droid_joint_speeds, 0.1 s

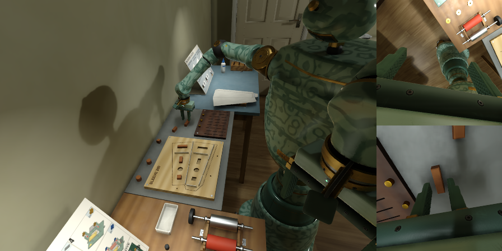R joints 44 90 -77 87 108 -59 -31, 301 -599 45, 0 0 -100, 68 -73 0, 29. L joints 140 50 -113 97 160 -123 85, 451 291 443, 0 0 -100, 0 -100 0, 110. Torso joints 354. Base. Camera 678 357 762, -30 -74 -60, -90 43 -8

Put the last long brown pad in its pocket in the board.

[-0.07, -0.09, -0.05, -0.08, -0.05, 0.14, -0.05, 0.74, 0.00, 0.00, 0.00, 0.00, 0.00, 0.00, 0.00, 0.00, 0.000, 0.000, 0.000, 0.00]
